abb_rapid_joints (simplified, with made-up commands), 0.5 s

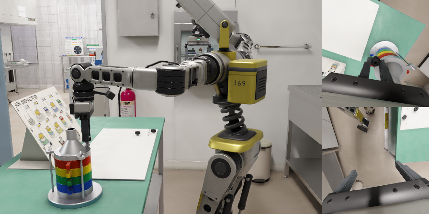R joints 135 71 -100 111 -63 115 -83, 329 -330 372, 0 0 -100, 79 61 0, 110. L joints 88 107 -85 98 -89 92 -151, 266 576 178, 0 0 -100, -61 79 0, 24. Torso joints 466. Base. Camera -504 1298 496, 54 -82 -21, -83 -55 -1
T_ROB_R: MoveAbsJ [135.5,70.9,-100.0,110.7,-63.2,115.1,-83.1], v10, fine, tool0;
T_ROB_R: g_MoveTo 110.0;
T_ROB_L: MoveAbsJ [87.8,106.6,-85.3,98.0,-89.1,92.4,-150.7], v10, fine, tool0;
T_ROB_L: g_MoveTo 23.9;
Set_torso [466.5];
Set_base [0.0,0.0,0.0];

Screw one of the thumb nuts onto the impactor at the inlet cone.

T_ROB_L: MoveAbsJ [86.4,106.4,-84.4,97.9,-88.7,92.3,-165.6], v20, fine, tool0;
T_ROB_L: g_MoveTo 38.9;
Set_base [0.2,0.0,0.0];
